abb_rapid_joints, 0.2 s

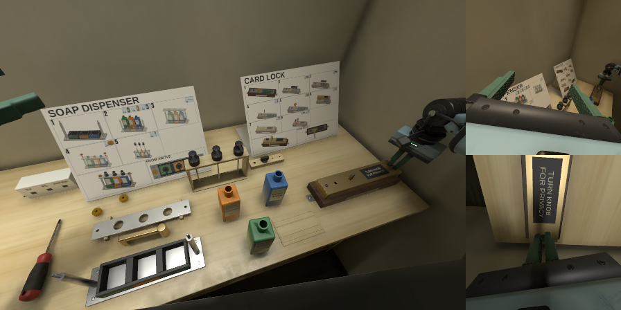R joints 88 69 -69 68 -97 83 -118, 496 -597 75, 0 0 -100, 90 43 0, 8. L joints 44 51 18 133 -96 56 -8, 474 283 421, 76 -65 -7, -65 -75 -14, 110. Torso joints 423. Base. Head -7 48. Camera 183 -10 550, 66 -8 -74, -13 -99 0
T_ROB_R: MoveAbsJ [88.5,69.2,-68.7,68.1,-97.4,83.2,-117.9], vmax, fine, tool0;
T_ROB_R: g_MoveTo 8.2;
T_ROB_L: MoveAbsJ [43.6,51.0,17.6,132.8,-96.4,56.4,-8.5], vmax, fine, tool0;
T_ROB_L: g_MoveTo 110.0;
Set_torso [423.4];
Set_base [0.0,0.0,0.0];
Set_head [-7.2,48.1];

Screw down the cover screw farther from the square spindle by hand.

T_ROB_R: MoveAbsJ [89.6,69.3,-70.6,67.8,-96.2,82.5,-91.5], vmax, fine, tool0;
T_ROB_R: g_MoveTo 7.0;
T_ROB_L: MoveAbsJ [43.3,50.9,17.7,132.8,-96.4,56.4,-8.7], vmax, fine, tool0;
Set_torso [424.2];
Set_base [-0.2,0.0,0.0];
